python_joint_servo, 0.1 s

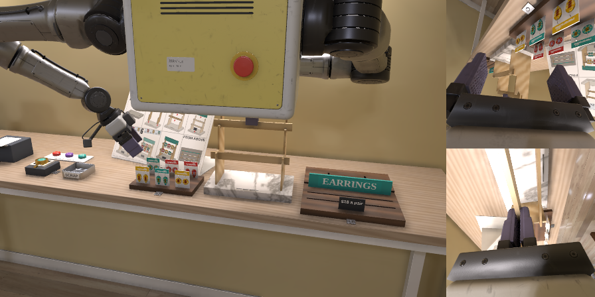R joints 73 20 -91 109 73 -89 0, 418 -5 213, 0 0 -100, -100 -1 0, 5. L joints 31 93 -80 135 65 -22 -19, 266 324 155, 26 -51 -82, 89 45 0, 94. Torso joints 587. Base. Camera -703 -172 508, 92 21 -32, 23 -97 0
right.servo_j([1.276, 0.343, -1.584, 1.909, 1.271, -1.557, -0.008])
right.gripper.move(0.005)
left.servo_j([0.542, 1.615, -1.400, 2.357, 1.136, -0.381, -0.335])
left.gripper.move(0.094)
torso.move(0.587)
base.move(0.000, 0.000, 0.000)

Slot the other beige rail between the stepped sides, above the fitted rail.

right.servo_j([1.262, 0.342, -1.594, 1.900, 1.253, -1.545, -0.012])
right.gripper.move(0.000)
